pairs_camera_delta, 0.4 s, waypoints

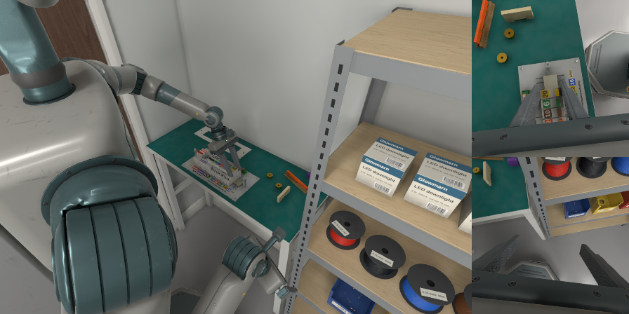R 118 322 767, 39 44 81, 51 63 -58, 128. L -6 61 1171, 32 85 41, -66 51 -55, 43. Base. Camera 883, -5 -75 -66

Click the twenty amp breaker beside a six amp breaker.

R: position x=+0 y=+0 z=-1 rotation rx=+0.1 ry=+0.0 rz=+0.0 | L: position x=+1 y=-1 z=+0 rotation rx=+0.1 ry=+0.3 rz=-0.4 grip=+15 | base forward=+0 left=+0 turn_left=+0.0
